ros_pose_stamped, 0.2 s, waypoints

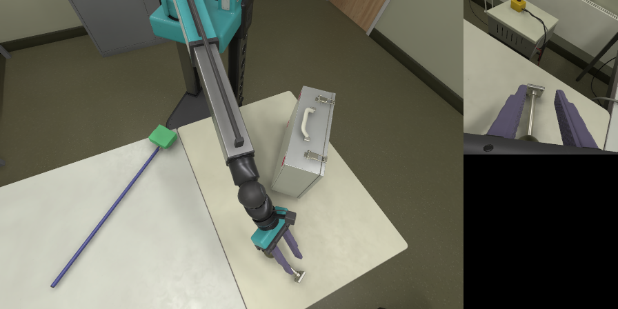R 826 723 110, 36 68 -64, 93 -35 15, 44. Camera 911 543 825, -44 -15 -88, -36 93 2
pose: {position: {x: 0.8263, y: 0.7234, z: 0.1104}, orientation: {x: -0.725, y: -0.542, z: -0.384, w: 0.181}}
gripper: {position: 0.0443}

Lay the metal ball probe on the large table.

pose: {position: {x: 0.8262, y: 0.7233, z: 0.0844}, orientation: {x: -0.726, y: -0.540, z: -0.385, w: 0.182}}
